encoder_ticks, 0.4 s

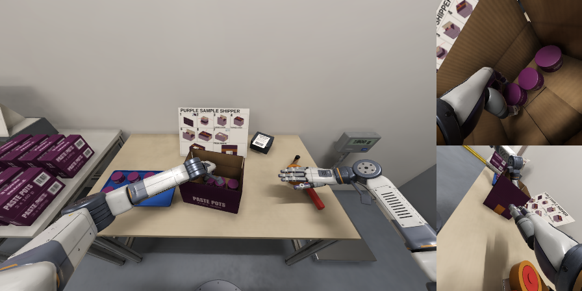R joints 6 52 -2 90 104 -79 -75, 463 -352 126, 8 27 -96, 28 92 28, 28, tips 56 104 75, 27 143 97, 4 150 106, -17 144 98, -39 120 88. L joints 47 27 -71 94 26 -63 39, 566 48 54, 3 9 -100, -90 44 1, 32, tips 15 -14 124, 15 -78 125, 6 -45 63, -11 -42 56, -22 -42 51. Torso joints 750. Base. Head 0 43. Camera 133 0 687, 73 0 -68, 0 -100 0
2121,2645,2031,3072,3226,1147,1196,28,56,104,75,27,143,97,4,150,106,-17,144,98,-39,120,88,2585,2354,1243,3122,2344,1326,2495,32,15,-14,124,15,-78,125,6,-45,63,-11,-42,56,-22,-42,51,750,0,0,2048,2048,2536

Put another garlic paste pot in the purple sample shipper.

2122,2645,2030,3071,3226,1147,1196,28,56,104,75,26,143,97,5,154,101,-17,144,98,-40,123,85,2577,2351,1241,3110,2335,1338,2496,38,15,-9,124,15,-83,125,6,-45,63,-11,-43,56,-22,-42,51,750,0,0,2048,2049,2536
